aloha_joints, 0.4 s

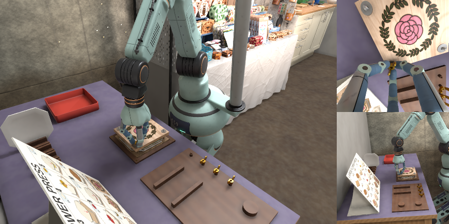R joints -22 11 113 -6 46 -103, 382 154 67, 0 -1 -100, -63 78 -1, 12, tips 0 -16 147, 10 6 147, -12 7 147. Torso joints 149. Base. Camera 690 650 560, -56 -62 -54, -75 66 1
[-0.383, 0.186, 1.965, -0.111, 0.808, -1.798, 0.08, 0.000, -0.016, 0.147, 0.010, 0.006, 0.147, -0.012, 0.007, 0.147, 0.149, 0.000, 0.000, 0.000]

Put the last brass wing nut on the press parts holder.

[-0.383, 0.182, 1.964, -0.111, 0.812, -1.799, 0.00, 0.000, -0.008, 0.144, 0.005, 0.002, 0.143, -0.004, 0.001, 0.143, 0.149, 0.000, 0.000, 0.000]
